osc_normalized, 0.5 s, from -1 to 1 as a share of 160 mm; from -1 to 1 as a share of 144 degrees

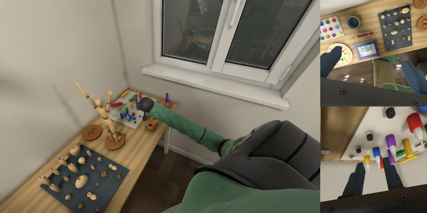R 746 -373 864, 67 -29 -68, 39 92 -1, 33. L 562 310 1411, 0 0 -100, 0 -100 0, 110. Base. Head -37 43. Camera 126 -48 1512, 58 -43 -69, -60 -80 0

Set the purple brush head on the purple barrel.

[0.047, 0.196, -0.060, -0.001, -0.002, 0.030, 0.39, 0.000, 0.003, -0.001, 0.000, 0.000, 0.000, -1.00, 0.000, 0.000, 0.000, 0.000, 0.000]
